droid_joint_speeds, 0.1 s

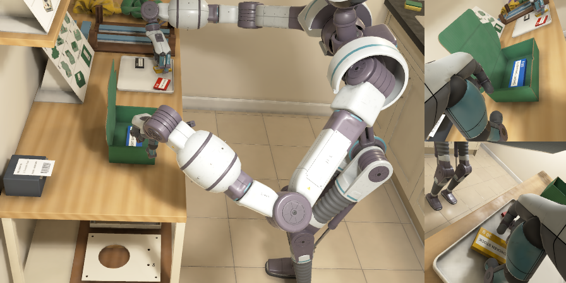R joints 71 54 -47 62 102 -100 -108, 677 -513 16, -1 2 -100, -35 94 2, 34, tips 22 21 141, 23 95 142, 8 54 93. L joints 57 38 -19 99 77 -80 -32, 736 223 153, 8 -15 -99, -48 86 -17, 23, tips 24 -28 133, 25 -89 135, 9 -54 93. Torso joints 496. Base. Camera 722 1582 1246, -12 -78 -61, -99 7 11

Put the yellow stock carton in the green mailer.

[0.00, -0.04, -0.01, -0.09, -0.03, 0.01, -0.06, 0.74, 0.005, -0.008, -0.011, 0.003, 0.005, -0.012, 0.000, 0.000, 0.000, 0.01, -0.01, -0.01, -0.02, -0.01, 0.00, 0.00, 0.80, 0.000, 0.000, 0.000, 0.000, 0.000, 0.000, 0.000, 0.000, 0.000, 0.000, 0.000, 0.000, 0.00]
